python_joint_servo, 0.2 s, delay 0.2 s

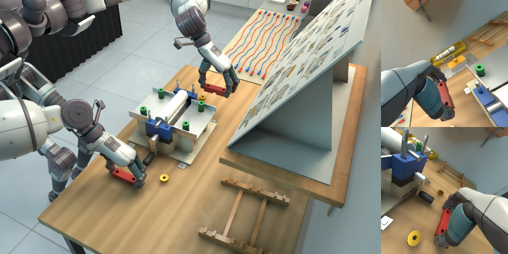R joints 136 67 -109 129 52 -65 72, 668 -253 822, 0 0 -100, 100 1 0, 80, tips 22 8 153, 33 108 155, 8 108 154. L joints 136 52 -98 113 63 -72 67, 779 182 914, 0 0 -100, -100 -1 0, 80, tips 22 -9 154, 34 -109 155, 9 -109 154. Torso joints 285. Base. Camera 1121 -715 1607, -32 65 -68, 89 45 1
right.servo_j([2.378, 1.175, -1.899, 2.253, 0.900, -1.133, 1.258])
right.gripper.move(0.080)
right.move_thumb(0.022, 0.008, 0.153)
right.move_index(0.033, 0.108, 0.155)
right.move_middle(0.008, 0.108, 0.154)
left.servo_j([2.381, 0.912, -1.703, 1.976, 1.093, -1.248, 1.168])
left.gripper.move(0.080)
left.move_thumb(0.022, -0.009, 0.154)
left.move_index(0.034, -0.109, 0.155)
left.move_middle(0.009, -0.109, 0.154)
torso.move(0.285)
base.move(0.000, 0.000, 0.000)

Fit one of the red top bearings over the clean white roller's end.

right.servo_j([2.394, 1.174, -1.920, 2.254, 0.897, -1.126, 1.265])
right.gripper.move(0.065)
right.move_thumb(0.023, 0.044, 0.148)
right.move_index(0.032, 0.089, 0.153)
right.move_middle(0.008, 0.091, 0.152)
left.servo_j([2.475, 0.848, -1.644, 2.060, 1.191, -1.393, 1.259])
left.gripper.move(0.064)
left.move_thumb(0.023, -0.043, 0.150)
left.move_index(0.033, -0.091, 0.154)
left.move_middle(0.009, -0.090, 0.151)
